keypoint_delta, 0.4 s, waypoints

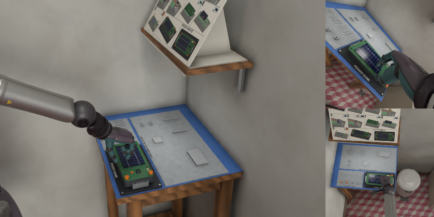R -132 699 993, 3 100 3, 82 -4 57, 24, tips 15 28 125, 23 66 126, 7 66 126, -10 40 66, -21 39 59. Base. Camera 771, 0 47 89, 100 0 0

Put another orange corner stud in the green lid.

R446500655495500504510499496t500499500m500501500r500500499l500500500 B500500500
